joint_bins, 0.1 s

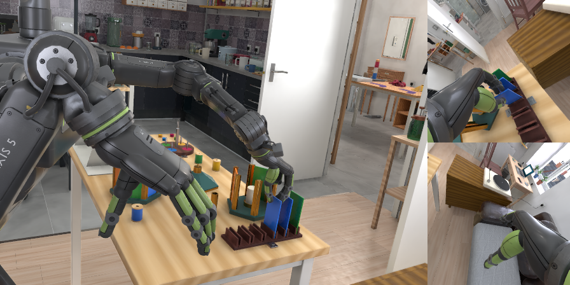R joints 8 57 45 123 70 -114 8, 331 -458 1102, 0 0 -100, 100 0 0, 96, tips 15 -12 123, 21 106 124, 4 106 125, -13 107 122, -28 104 102. L joints 88 18 -104 77 53 -74 94, 613 95 917, -1 0 -100, -91 -42 1, 14, tips 15 -32 124, 24 -61 125, 6 -61 125, -10 -40 66, -21 -39 59. Torso joints 447. Base. Camera 360 -902 1356, 7 96 -29, 99 -4 10

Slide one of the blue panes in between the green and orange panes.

128 128 128 128 128 128 128 255 128 128 128 128 128 128 128 128 128 128 128 128 128 128 128 128 128 128 128 128 128 128 24 128 124 129 128 132 128 128 131 128 128 128 128 128 128 128 128 128 128 128
